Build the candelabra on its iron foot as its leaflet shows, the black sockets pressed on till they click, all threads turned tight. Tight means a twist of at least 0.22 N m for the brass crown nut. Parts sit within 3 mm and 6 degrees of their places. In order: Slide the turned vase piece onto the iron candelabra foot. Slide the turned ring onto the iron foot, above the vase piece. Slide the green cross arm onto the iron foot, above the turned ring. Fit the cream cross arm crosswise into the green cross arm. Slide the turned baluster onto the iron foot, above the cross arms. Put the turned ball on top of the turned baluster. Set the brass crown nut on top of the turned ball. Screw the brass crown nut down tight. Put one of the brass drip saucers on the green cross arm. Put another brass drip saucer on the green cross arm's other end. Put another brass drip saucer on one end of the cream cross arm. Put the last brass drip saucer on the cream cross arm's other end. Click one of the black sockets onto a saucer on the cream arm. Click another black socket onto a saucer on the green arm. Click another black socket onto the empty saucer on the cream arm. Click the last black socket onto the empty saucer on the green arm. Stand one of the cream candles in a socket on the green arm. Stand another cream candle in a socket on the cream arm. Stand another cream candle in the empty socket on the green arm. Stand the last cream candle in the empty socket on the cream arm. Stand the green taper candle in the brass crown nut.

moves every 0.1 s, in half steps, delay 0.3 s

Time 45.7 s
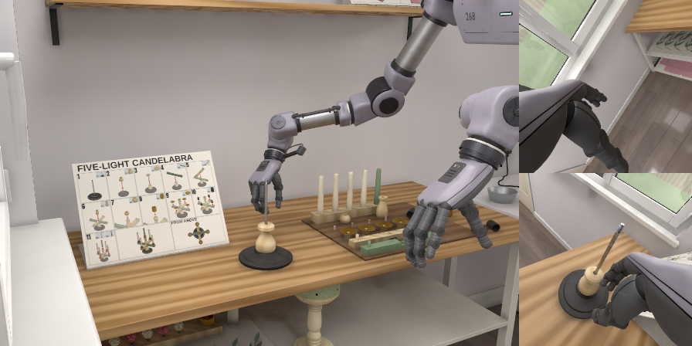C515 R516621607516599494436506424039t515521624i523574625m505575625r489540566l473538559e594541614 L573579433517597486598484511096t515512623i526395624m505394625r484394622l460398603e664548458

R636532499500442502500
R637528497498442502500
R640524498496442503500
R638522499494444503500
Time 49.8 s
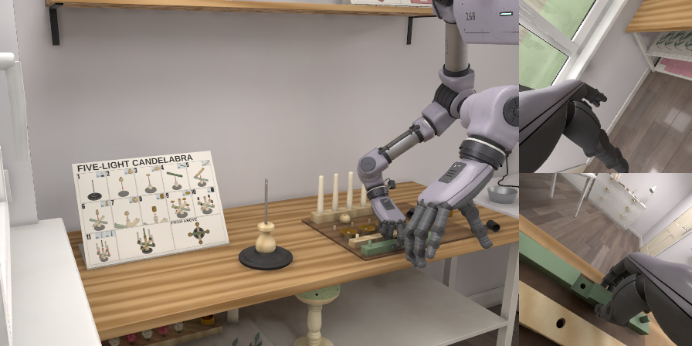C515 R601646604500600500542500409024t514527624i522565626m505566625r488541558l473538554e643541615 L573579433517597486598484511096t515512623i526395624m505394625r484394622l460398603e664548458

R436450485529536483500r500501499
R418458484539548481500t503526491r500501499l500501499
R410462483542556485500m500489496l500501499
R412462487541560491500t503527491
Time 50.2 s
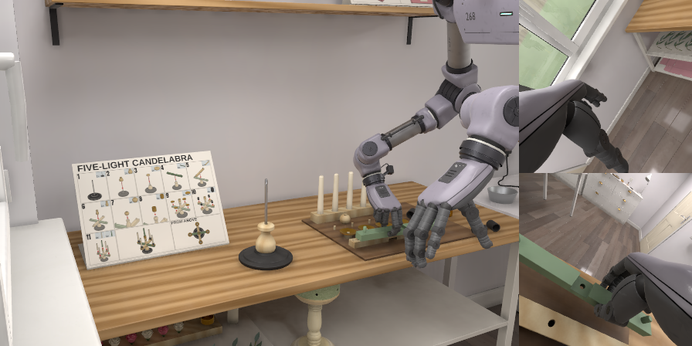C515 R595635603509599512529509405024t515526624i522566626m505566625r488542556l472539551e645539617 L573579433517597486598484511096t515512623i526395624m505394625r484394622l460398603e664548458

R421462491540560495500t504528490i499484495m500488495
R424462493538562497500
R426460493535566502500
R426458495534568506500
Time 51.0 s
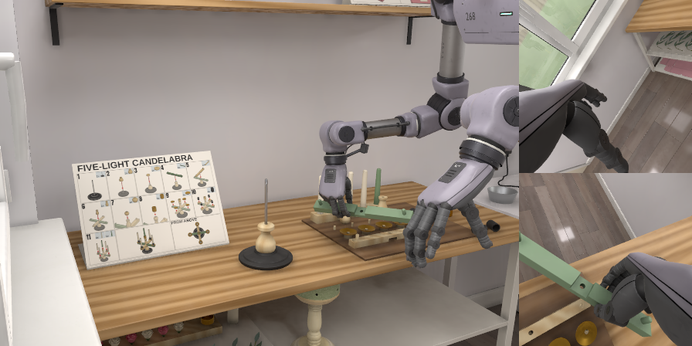C515 R562617600542583536448555435024t515527624i522566626m505566624r488543555l472540551e631549601 L573579433517597486598484511096t515512623i526395624m505394625r484394622l460398603e664548458

R438454496521568519500
R438454494520568521500
R442454496516566524500
R445452497515564526500
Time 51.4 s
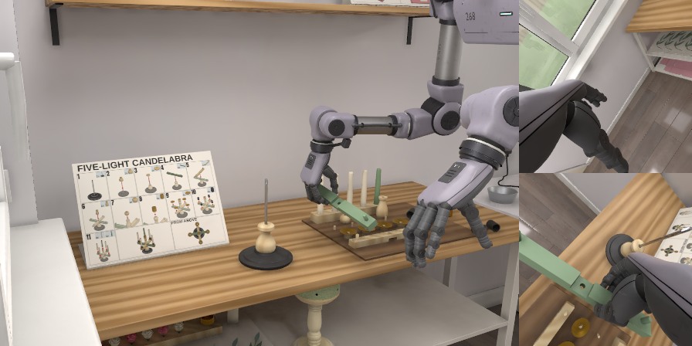C515 R548607599549583527419554479024t515526624i522566626m505566624r488543555l472540551e624552593 L573579433517597486598484511096t515512623i526395624m505394625r484394622l460398603e664548458

R444450495513566528500
R446450495509564531500
R449450497508564533500
R449448497508566533500
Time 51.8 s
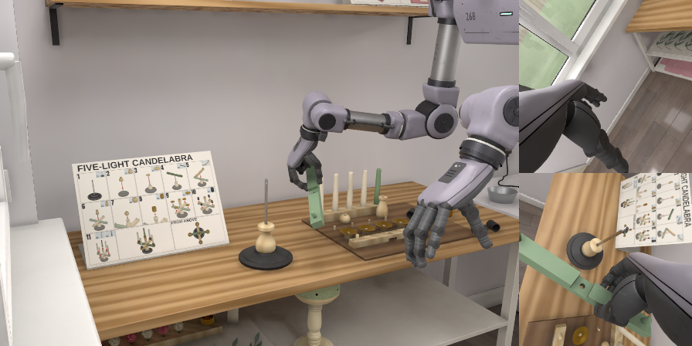C515 R536597598542590514411538527024t515526624i522566626m505566624r488543555l472540551e617552586 L573579433517597486598484511096t515512623i526395624m505394625r484394622l460398603e664548458

R451450496506564534500
R453452498506562537500
R460460503506556535500
R468474502505548530500
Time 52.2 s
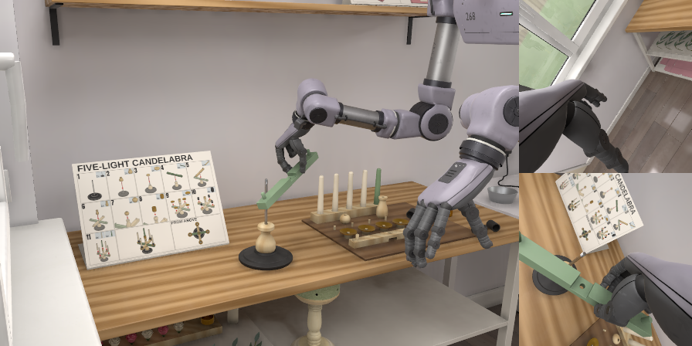C515 R524587596523597502428515568024t515526624i522566626m505566624r488543555l472540551e611552579 L573579433517597486598484511096t515512623i526395624m505394625r484394622l460398603e664548458

R478494502503536520500
R488514500502522512500
R496516503501510506500
hold
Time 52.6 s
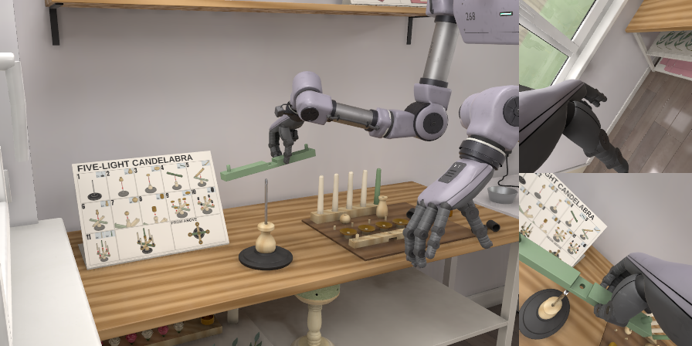C515 R516581597502600501455500589024t515526624i522566626m505566624r488543555l472540551e606552573 L573579433517597486598484511096t515512623i526395624m505394625r484394622l460398603e664548458

hold
Rt502529490
R500500498500500502500
R501504494497498505500
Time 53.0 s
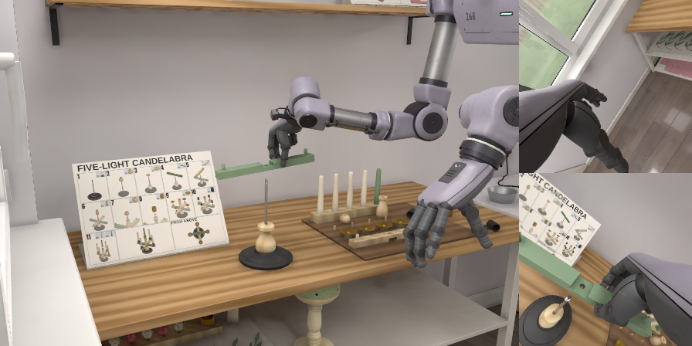C515 R516583597499600502459498591024t515526624i522566626m505566624r488543555l472540551e607552573 L573579433517597486598484511096t515512623i526395624m505394625r484394622l460398603e664548458

R500510490495496507500
R500512490495496507500
R501512492495498507500
R501512494495498505500t505528491m500488496
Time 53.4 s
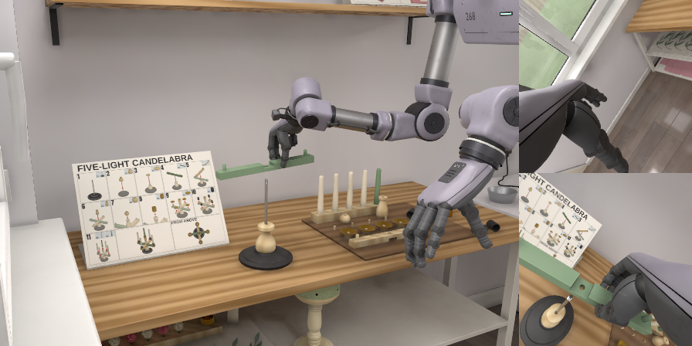C515 R516584596497600500458498591024t514526624i522565626m505566624r488543555l472540551e608552573 L573579433517597486598484511096t515512623i526395624m505394625r484394622l460398603e664548458

R501512496497498505500
R500514498
R500518498
R498516500
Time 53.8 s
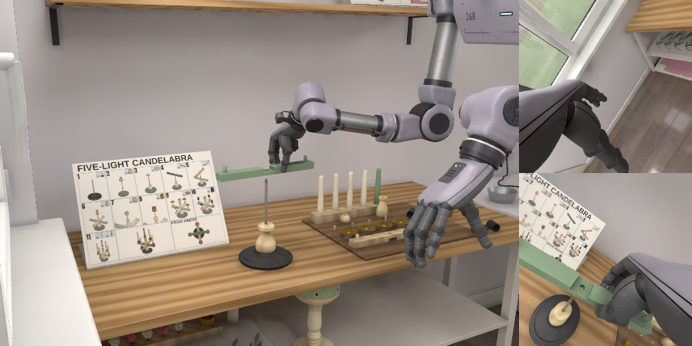C515 R516587594493600497456499590024t514526624i522565626m505566625r488543555l472540551e611552573 L573579433517597486598484511096t515512623i526395624m505394625r484394622l460398603e664548458

R500514500t503526491i499485495m500489496
R500510500
R500510500
hold
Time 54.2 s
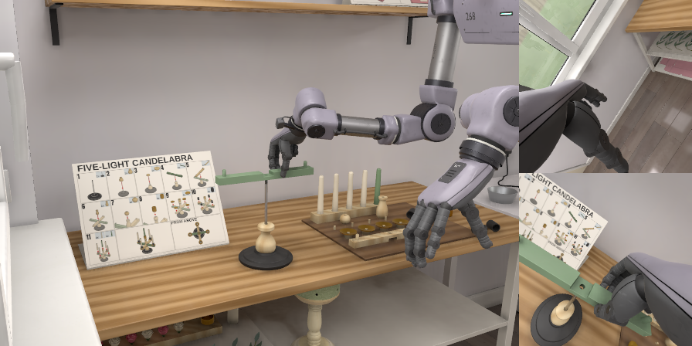C515 R516591594492600497456499590024t515526624i522565626m505566625r488543555l472540551e612552573 L573579433517597486598484511096t515512623i526395624m505394625r484394622l460398603e664548458

hold
hold
R500514500500502498500
R500530498500504498500
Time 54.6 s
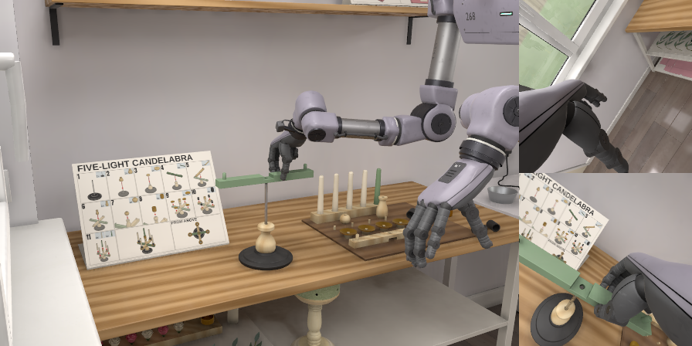C515 R516592594492600497456499590024t515526624i522565626m505566625r488543555l472540551e612552573 L573579433517597486598484511096t515512623i526395624m505394625r484394622l460398603e664548458

R498552498
R498570500
R500580500500500500500
R500584500
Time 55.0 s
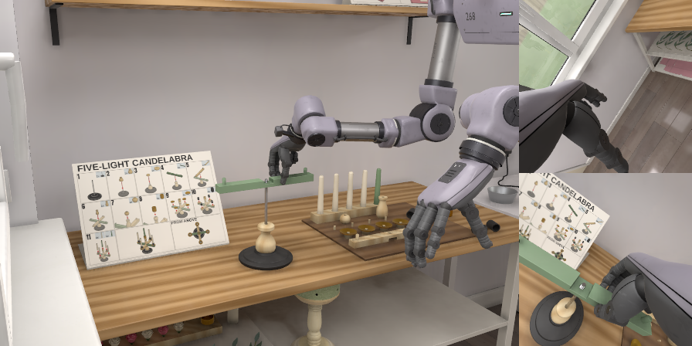C515 R515598594493600497458500591024t514526624i522565626m505566625r488543555l472540551e611552573 L573579433517597486598484511096t515512623i526395624m505394625r484394622l460398603e664548458

R500576500
R500568500
R500550500
R500528500
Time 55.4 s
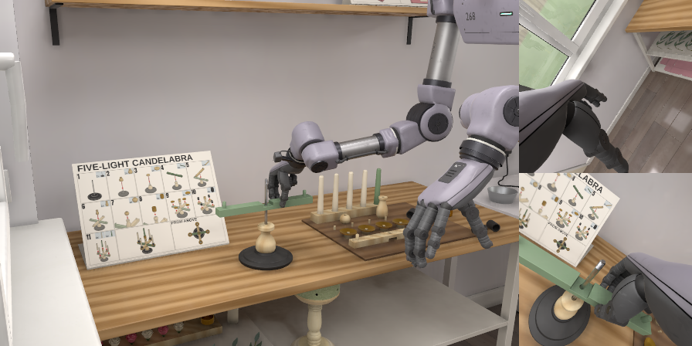C515 R515616594494600497458500591024t514526624i522565626m505566625r488543555l472540551e609552574 L573579433517597486598484511096t515512623i526395624m505394625r484394622l460398603e664548458

R500512500
R500504500
R500500500
hold
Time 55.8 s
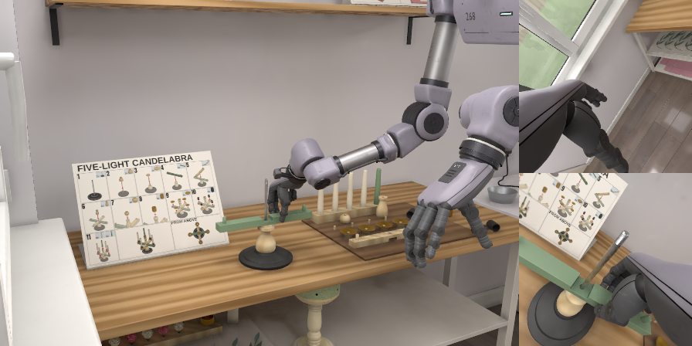C515 R515623594494600497458500591024t514526624i522565626m505566625r488543555l472540551e607552574 L573579433517597486598484511096t515512623i526395624m505394625r484394622l460398603e664548458

Rt503520494i499489497m500492497
Rt501507499i500496499m500497499
Rt500499500i500501500m500501500
hold
Ri500501500m500501500
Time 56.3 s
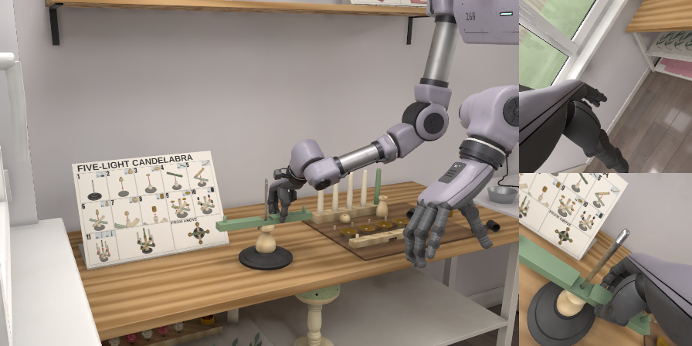C515 R515623594493600497458500591025t514526624i522566626m505566625r488543555l472540551e608552574 L573579433517597486598484511096t515512623i526395624m505394625r484394622l460398603e664548458

Rt500500499i500501500m500501500
Rt500498500i500503500m500503500
Rt500496500i500505500m500505500r500499503l500499502
Rt501497500m500504500r500499505l500499504
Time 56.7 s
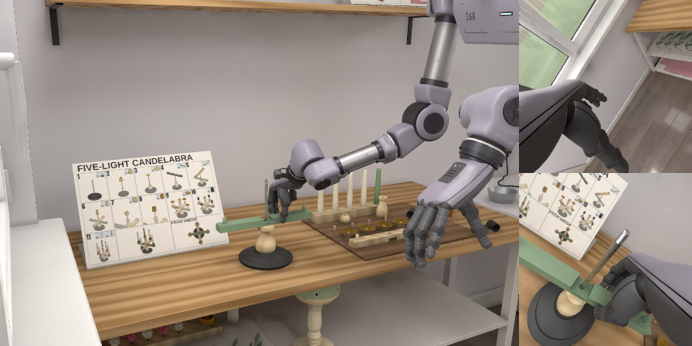C515 R515623594493600497458500591029t514524624i522568626m505568625r488543555l472540551e608552574 L573579433517597486598484511096t515512623i526395624m505394625r484394622l460398603e664548458

Rt501499500i500502499m500501500r500499506l500499505
R500496500t501500500m500501500r500499506l500499505
R500472500t500499500i500501500r500499505l500499504
R504450501i500502500m500502500r500499504l500499503
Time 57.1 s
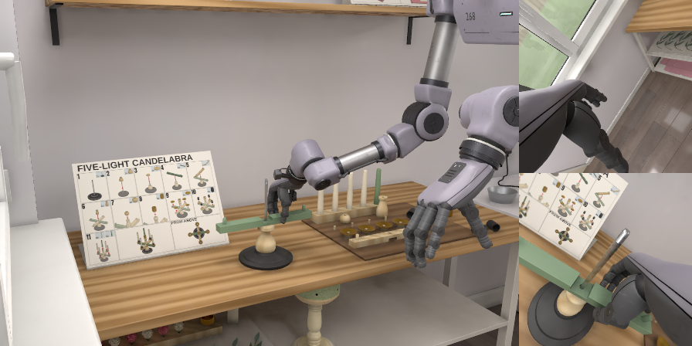C515 R515623594493600497458500591036t515521624i523572626m505572625r488542560l473539554e608552574 L573579433517597486598484511096t515512623i526395624m505394625r484394622l460398603e664548458

R520450509501500506500t500497500i500503500m500503500l500499502
R540464519504500510500m500502500
R573486534506498511500
R599502546508498511500
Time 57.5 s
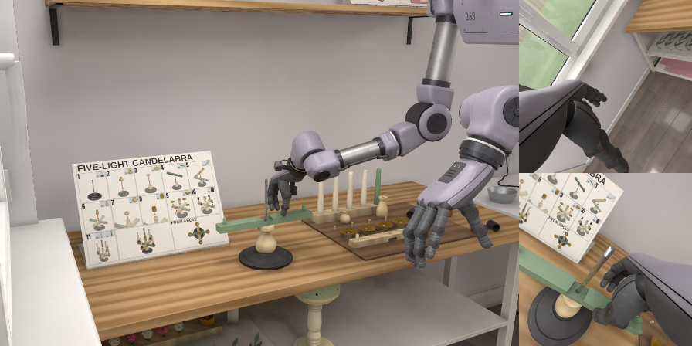C515 R517615595492600497458499591039t515520624i523574625m505574625r489540566l473538559e612552575 L573579433517597486598484511096t515512623i526395624m505394625r484394622l460398603e664548458

R618516551509500507500
R622524550509502503500
R622536546506502499500
R619546542505500495500
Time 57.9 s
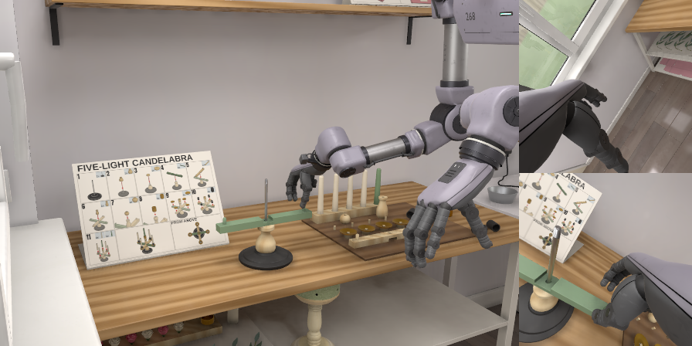C515 R536614603485599502457491590042t515518624i523575625m505575625r489540566l473537559e634552581 L573579433517597486598484511096t515512623i526395624m505394625r484394622l460398603e664548458

R619550540503500493500
R620554538501500492500
R620550536499500492500
R620544534496500490500
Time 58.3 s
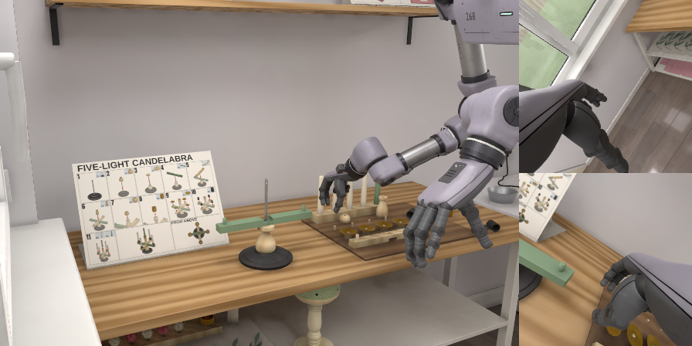C515 R562623613488599506458489590042t515518624i523575625m505575625r489540566l473537559e653545589 L573579433517597486598484511096t515512623i526395624m505394625r484394622l460398603e664548458

R623540533494500491500
R625536533492500489500
R619530528492500491500
R602522525492500491500
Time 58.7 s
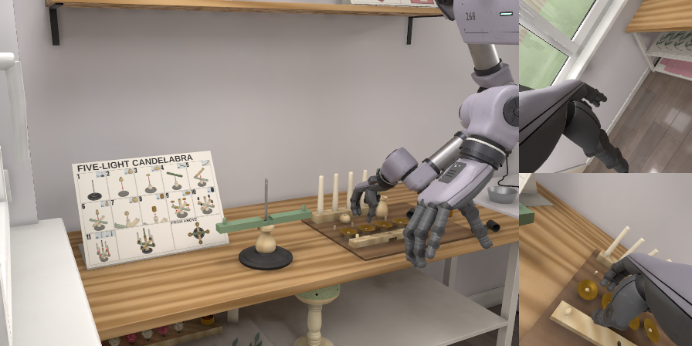C515 R588633620494600504457494590042t515518624i523575625m505575625r489540566l473537559e666537596 L573579433517597486598484511096t515512623i526395624m505394625r484394622l460398603e664548458

R576514517495502493500
R549506512495502497500
R523504504498500498500
hold
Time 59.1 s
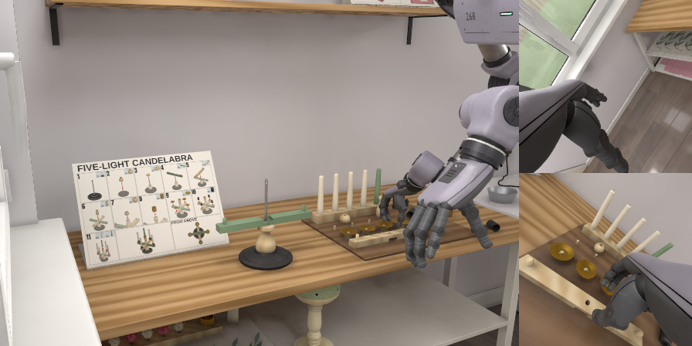C515 R610638625500600499457501590042t515518624i523575625m505575625r489540566l473537559e674529601 L573579433517597486598484511096t515512623i526395624m505394625r484394622l460398603e664548458

R500500500
hold
R500502500
R502520498502500502500
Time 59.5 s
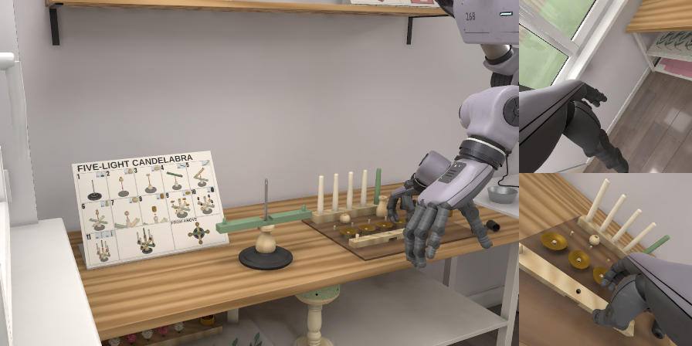C515 R613638626501600498457503590042t515518624i523575625m505575625r489540566l473537559e676528602 L573579433517597486598484511096t515512623i526395624m505394625r484394622l460398603e664548458

R503540495505502503500
R501546496
R500540498502500500500
R500520500
R500508500
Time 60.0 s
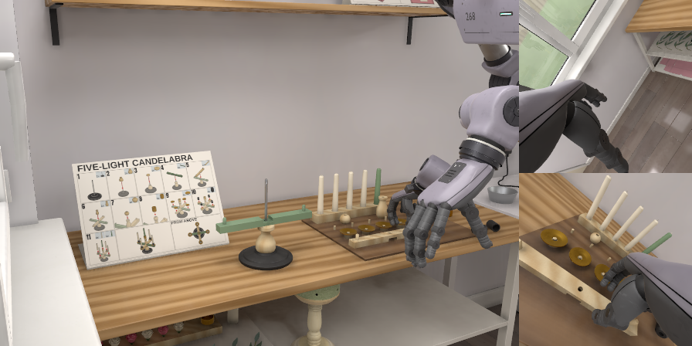C515 R614644625500600500458500591042t515518624i523575625m505575625r489540566l473537559e672532600 L573579433517597486598484511096t515512623i526395624m505394625r484394622l460398603e664548458

hold
Rt500502500i500499500m500498500
Rt500506500i500495500m500495500
Rt500509500i499492500m500492500
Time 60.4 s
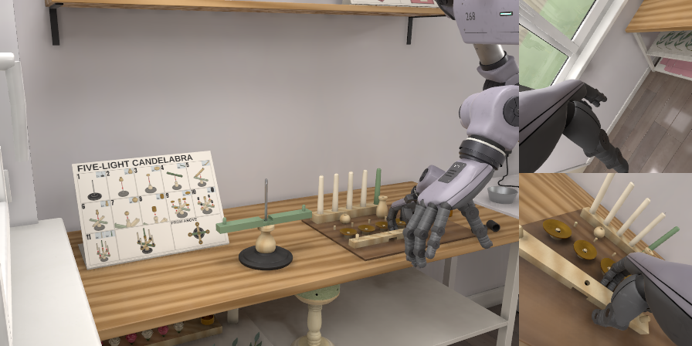C515 R613648625500600500458500591042t515518624i523575625m505575625r489540566l473537559e670534599 L573579433517597486598484511096t515512623i526395624m505394625r484394622l460398603e664548458

Rt500511500i499490500m500490500
Rt500504500i500495500m500495500
Rt501505499m500497499
Rt502521493i499491497m500490496r500500498l500501498
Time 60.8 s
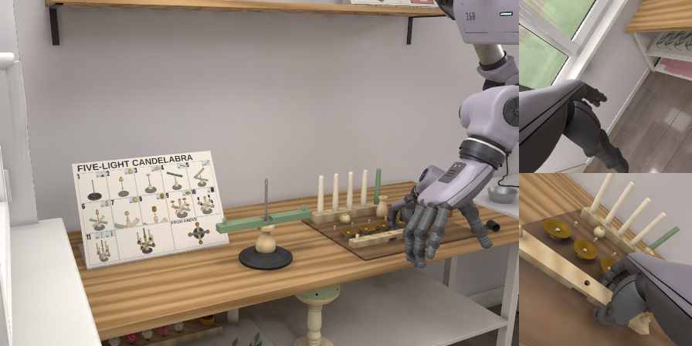C515 R613648625500600500458500591029t515525624i522569625m505569625r489540566l473537559e670534599 L573579433517597486598484511096t515512623i526395624m505394625r484394622l460398603e664548458

Rt504536485i499483494m500484492r500500497l500500497
Rt505539482i498480493m500481491
Rt505539482i498478492m500479490r500500497l500500498
Rr500500497l500500498
Rt505537483i498479493m500480491l500500498
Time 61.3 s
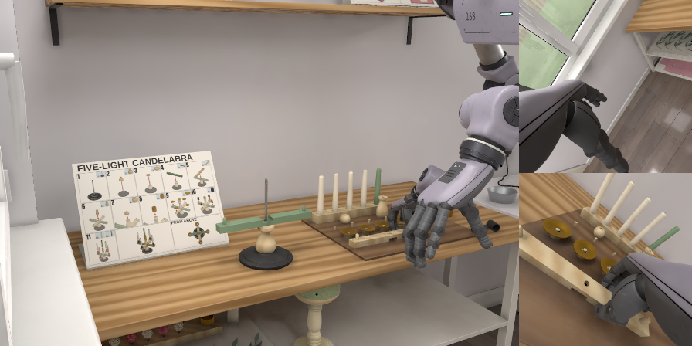C515 R613648625500600500458500591024t515528624i522567625m505567625r489540564l473538557e670534599 L573579433517597486598484511096t515512623i526395624m505394625r484394622l460398603e664548458

Rt505536484i498480493r500500497l500500498
Rt504534485i498481494m500482492l500501498
R500496500t504532487i499483494m500483493r500501497l500501498
R500474500t504531488i499483495l500501498
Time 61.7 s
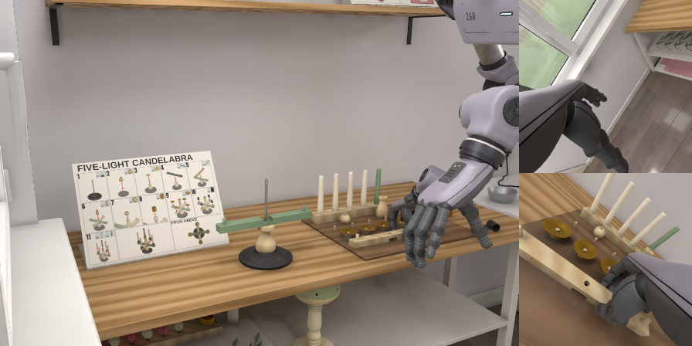C515 R613648625500600500458500591024t515528624i522567625m505567625r489540560l473538554e670534599 L573579433517597486598484511096t515512623i526395624m505394625r484394622l460398603e664548458

R498454500t504530488m500484493r500501498
R484446499500498498500t504529489i499484495r500501499l500501499
R459452495499494496500m500484494r500501499
R423460489497488494500
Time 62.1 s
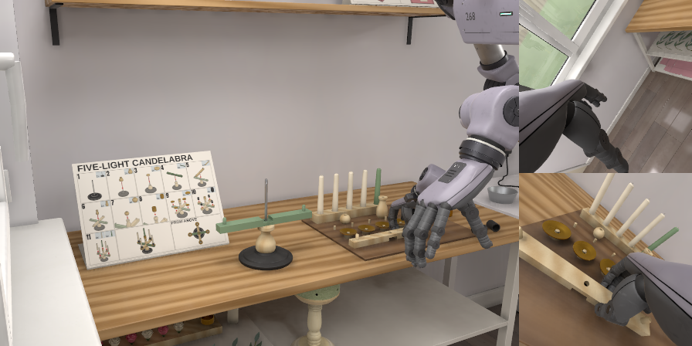C515 R613644625500600500458500591024t515528624i522567625m505567625r488541557l473539552e673531600 L573579433517597486598484511096t515512623i526395624m505394625r484394622l460398603e664548458

R395464482495482493500t503528489m500485494r500501499l500501499
R376462475492476491500
R373458471490472492500t503528490
R373452467489466494500
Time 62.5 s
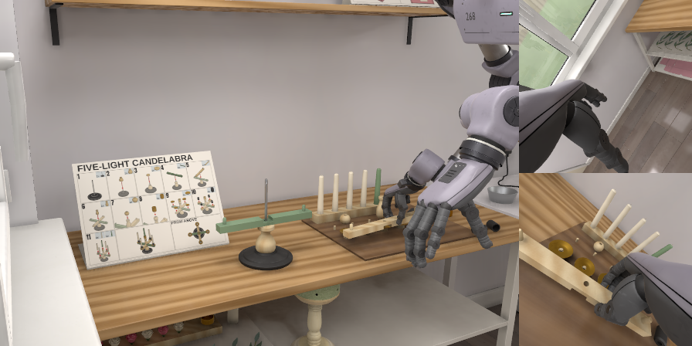C515 R602635624503600499452503588024t515528624i522567625m505567625r488542556l472540551e671532601 L573579433517597486598484511096t515512623i526395624m505394625r484394622l460398603e664548458

R378448466489462494500
R380444464489456496500
R380440462489452498500
R382436464492448499500
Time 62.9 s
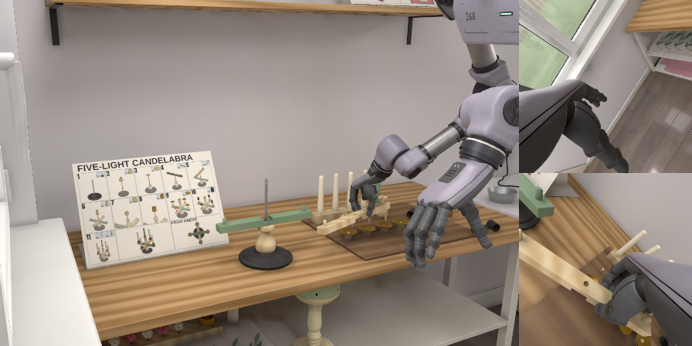C515 R576626617510599493435512575024t515528624i522567625m505567625r488543555l472540550e659540603 L573579433517597486598484511096t515512623i526395624m505394625r484394622l460398603e664548458

R385436467494448501500
R385434471496446503500
R381430472497444505500
R385428471497442509500
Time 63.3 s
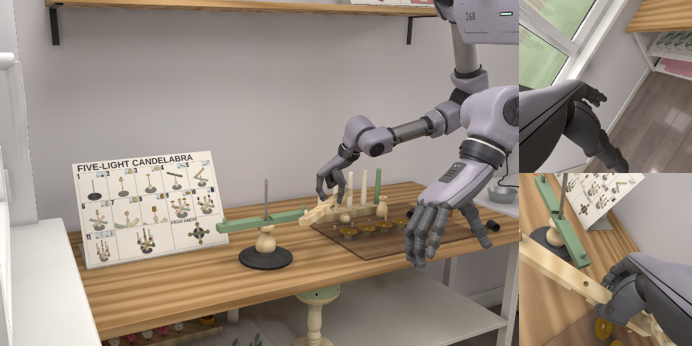C515 R551613609515599491413517546024t515528624i522567625m505567625r488543555l472540550e643545606 L573579433517597486598484511096t515512623i526395624m505394625r484394622l460398603e664548458

R389426470498440511500
R396426471498440514500
R396426473499440516500
R409440477501446516500
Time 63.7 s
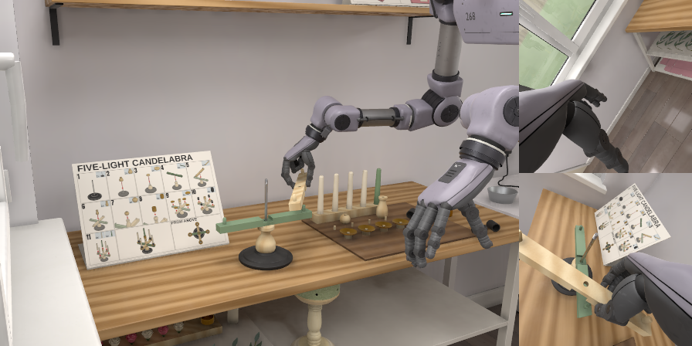C515 R526598603513599495401513506024t515528624i522567625m505567625r488543555l472540550e622547610 L573579433517597486598484511096t515512623i526395624m505394625r484394622l460398603e664548458

R428458480502454514500
R455490487502470510500
R475512494501484506500
R491516497498494502500t504529489
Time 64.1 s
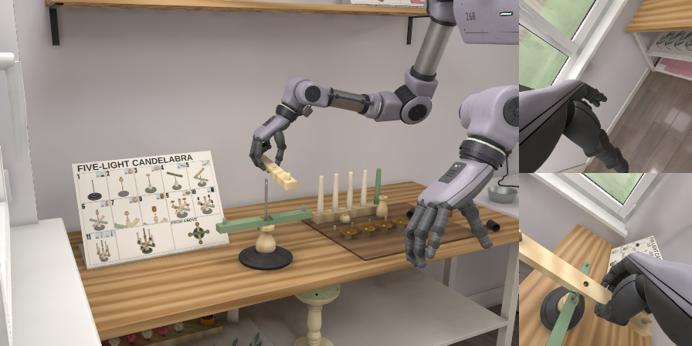C515 R505584598504600499406503466024t514528624i522567625m505567625r488543555l472540550e604545612 L573579433517597486598484511096t515512623i526395624m505394625r484394622l460398603e664548458

hold
R500500500500500500500
hold
R500502500
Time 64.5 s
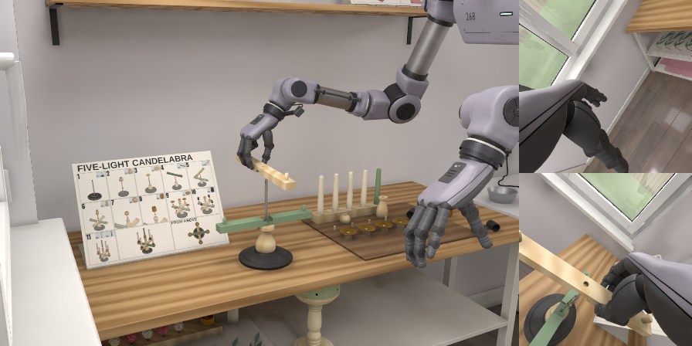C515 R500586596500600500411500455024t515528624i522567625m505567625r488543555l472540550e601545610 L573579433517597486598484511096t515512623i526395624m505394625r484394622l460398603e664548458

R505506505498500498500
R507510507495502497500
R508512509494502499500
R507512507494500499500
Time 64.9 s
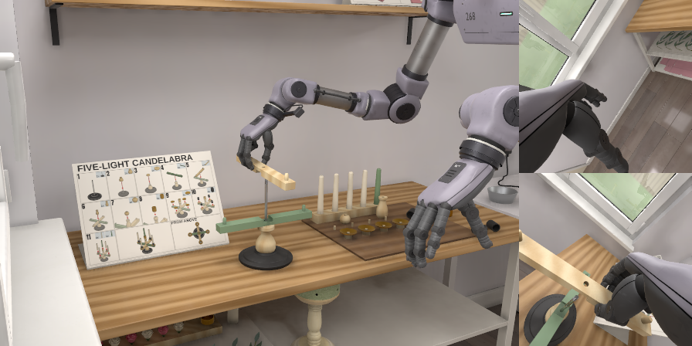C515 R500586596500600500411500455024t515528624i522567625m505567625r488543555l472540550e601545611 L573579433517597486598484511096t515512623i526395624m505394625r484394622l460398603e664548458

R507512507
R503512504
R502516502
R500520500
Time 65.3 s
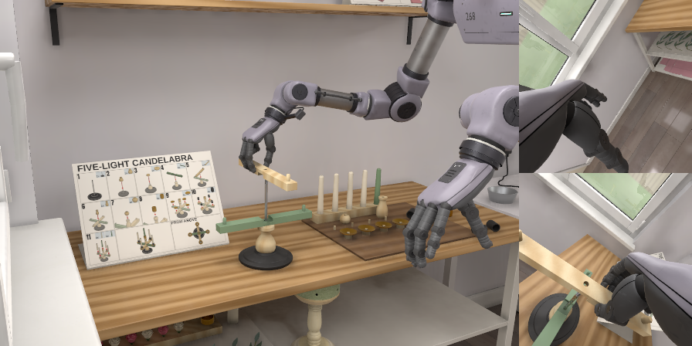C515 R502589598502600496410500455024t515528624i522567625m505567625r488543555l472540550e603544613 L573579433517597486598484511096t515512623i526395624m505394625r484394622l460398603e664548458

R500518500
R500512500
R500510500
R500510500
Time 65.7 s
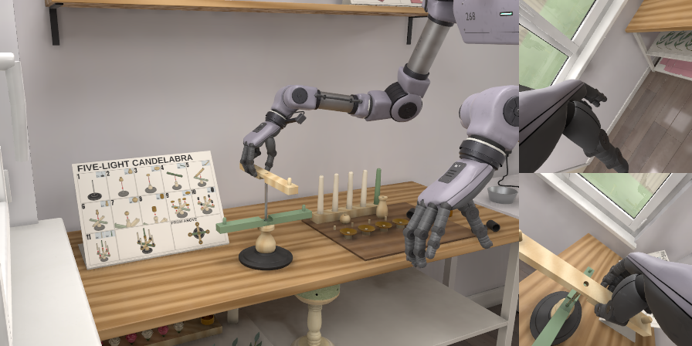C515 R502592598502600496410500455024t515528624i522567625m505567625r488543555l472540550e603544612 L573579433517597486598484511096t515512623i526395624m505394625r484394622l460398603e664548458

hold
hold
hold
R500512500
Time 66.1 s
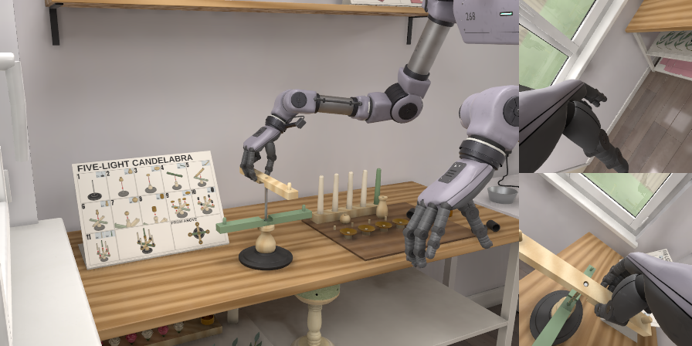C515 R502595598502600496410500455024t515528624i522567625m505567625r488543555l472540550e603545612 L573579433517597486598484511096t515512623i526395624m505394625r484394622l460398603e664548458

R500528500498500498500
R500548498
R500564500
R500576498t504530488
